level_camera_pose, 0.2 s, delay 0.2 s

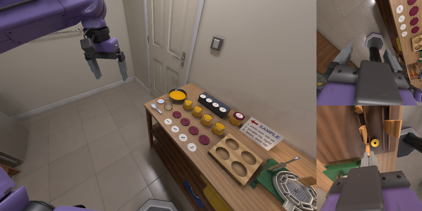R 617 617 -148, 0 100 0, -83 0 -56, 5. L -178 226 385, 0 100 0, 99 0 -11, 94. Base. Camera 708, 0 71 70, 100 0 0
R654654213500600500417500444005 L456557346500600500599500489094 B500500500

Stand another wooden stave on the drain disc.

R654651214500600500417500444000
